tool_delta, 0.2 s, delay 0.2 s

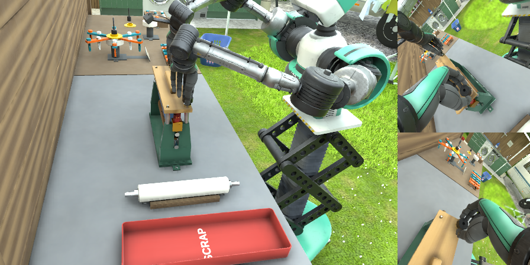R -66 423 1117, 0 100 0, -15 0 99, 27, tips 15 25 125, 21 67 126, 4 67 125, -13 65 121, -28 67 109. L 3 421 823, -1 100 -1, -4 -1 -100, 28, tips 15 -26 125, 21 -71 125, 4 -68 125, -12 -65 122, -28 -67 110. Base. Camera 664, 5 55 83, 100 -8 0

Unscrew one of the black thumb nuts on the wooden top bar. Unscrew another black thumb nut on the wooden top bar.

R498497501501500400481t501513496i500495498m500496499r500498500l500497500 L501498499499501400481t501487496i499509498m500505499r500502500l501502500 B500500500
